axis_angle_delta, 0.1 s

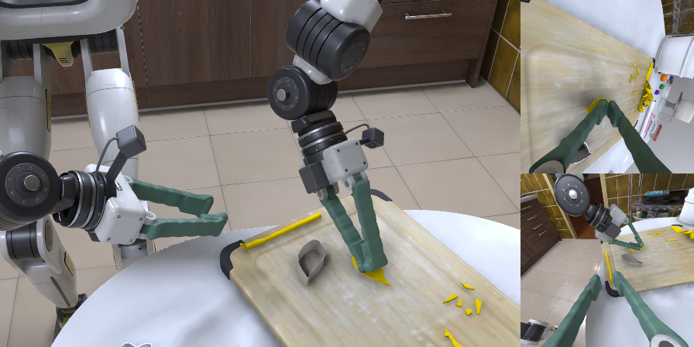R 540 238 850, -28 82 -50, 95 32 0, 25. L 600 450 785, 67 25 -70, 65 25 71, 0. Camera 1139 188 1374, -78 16 -61, 19 98 1

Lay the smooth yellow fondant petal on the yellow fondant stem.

right position: 0.0 0.0 0.0
left position: -4.2 0.3 -0.2; rotation: -0.03 1.00 0.06 0.3; gripper: 0.0
